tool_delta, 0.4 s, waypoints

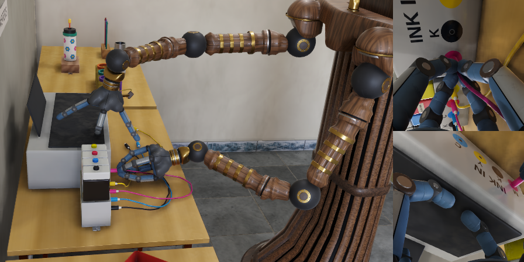R -292 804 1715, -23 97 -1, 5 0 -100, 22, tips 0 -21 160, 144 0 160, -2 21 160, -146 0 157. L -189 911 1631, -94 24 -23, 0 69 72, 0, tips 0 9 179, 12 -1 179, -1 -11 179, -9 0 180. Base. Camera 959, 4 41 91, 100 -9 0

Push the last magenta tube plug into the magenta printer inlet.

R503500509500500500494t500502500i492500506m502495498r507500506 L499502500500499500499t500488493i483501490m501519488r521500487 B499500500
